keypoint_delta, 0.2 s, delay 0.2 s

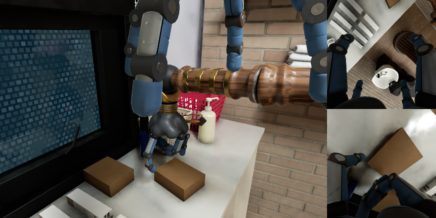R 14 413 627, 0 100 0, -72 0 -69, 122, tips 0 -74 179, -26 0 110, 0 67 179, 14 0 140. L 48 43 242, 0 100 0, 55 0 83, 195, tips 0 110 179, 110 0 179, 0 -110 179, -110 0 179. Camera 1561, 0 34 94, 100 0 0

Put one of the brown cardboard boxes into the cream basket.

R499528501503502502496500495t500500500i500500504m500501501r504500494 L500500500500500500500500500
